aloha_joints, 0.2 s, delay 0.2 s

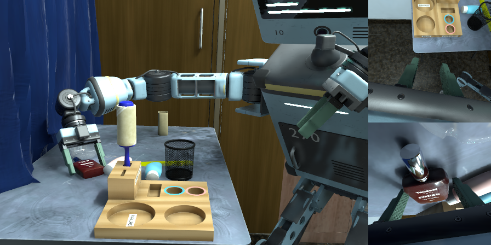R joints 125 57 -98 50 -48 86 -98, 603 -460 17, 4 59 -81, -100 6 0, 84. L joints 146 52 -81 126 103 -68 19, 455 105 226, 30 -51 -80, -86 -51 0, 42. Torso joints 249. Base. Camera 1033 373 373, -68 -69 -24, -72 69 3
[2.549, 0.913, -1.408, 2.207, 1.800, -1.179, 0.338, 0.38, 2.176, 0.993, -1.712, 0.874, -0.846, 1.495, -1.705, 0.76, 0.249, 0.000, 0.000, 0.000]

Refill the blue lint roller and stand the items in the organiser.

[2.549, 0.913, -1.408, 2.207, 1.800, -1.179, 0.338, 0.38, 2.176, 0.993, -1.712, 0.873, -0.846, 1.494, -1.705, 0.61, 0.249, 0.000, 0.000, 0.000]
